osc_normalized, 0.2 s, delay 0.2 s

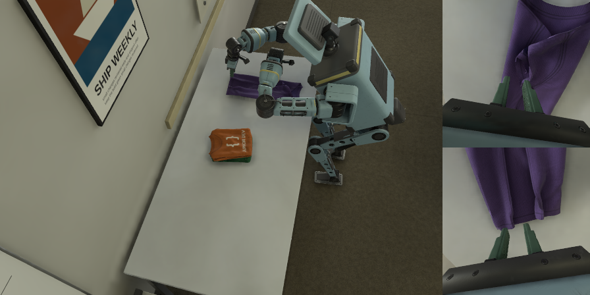R 683 -24 77, 11 0 -99, 0 100 0, 29. L 426 -26 80, 2 -18 -98, 1 98 -18, 26. Base. Camera 194 1460 1638, 22 -51 -83, -96 -26 -10

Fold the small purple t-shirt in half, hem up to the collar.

[0.000, -0.009, 0.000, 0.010, 0.010, -0.042, 0.48, 0.018, 0.027, 0.006, 0.009, -0.010, -0.042, 0.53, 0.000, 0.000, 0.000]
